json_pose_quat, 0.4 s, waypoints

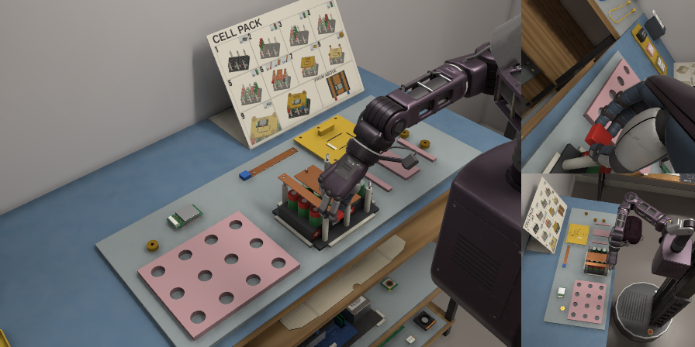R 361 43 978, 14 6 -99, -16 99 3, 14, tips 13 26 104, 20 54 105, 4 53 104, -9 35 47, -18 35 43. Base. Camera -198 542 1708, 66 -39 -65, -54 -84 -4
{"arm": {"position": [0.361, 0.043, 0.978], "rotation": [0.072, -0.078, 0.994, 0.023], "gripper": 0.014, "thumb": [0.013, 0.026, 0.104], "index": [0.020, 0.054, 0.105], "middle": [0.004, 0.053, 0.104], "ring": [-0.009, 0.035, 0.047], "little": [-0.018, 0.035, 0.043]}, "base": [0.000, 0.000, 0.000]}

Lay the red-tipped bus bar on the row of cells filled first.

{"arm": {"position": [0.362, 0.043, 0.967], "rotation": [0.065, -0.078, 0.995, 0.024], "gripper": 0.000, "thumb": [0.015, 0.049, 0.094], "index": [0.018, 0.041, 0.100], "middle": [0.004, 0.042, 0.099], "little": [-0.018, 0.035, 0.042]}}
